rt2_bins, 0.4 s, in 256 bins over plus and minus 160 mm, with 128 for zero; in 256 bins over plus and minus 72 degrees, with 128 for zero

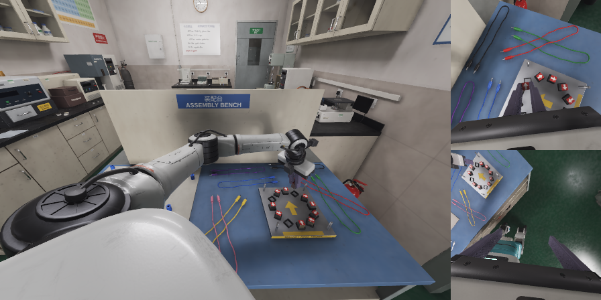R 335 -164 524, 0 0 -100, 0 -100 0, 128. L 662 284 96, 36 -2 -93, -6 -100 0, 19. Base. Head 54 32. Camera 123 72 575, 50 68 -53, 81 -59 0

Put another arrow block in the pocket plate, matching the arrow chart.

0 128 128 128 128 128 128 0 139 124 111 128 127 126 255 128 128 128 128 128
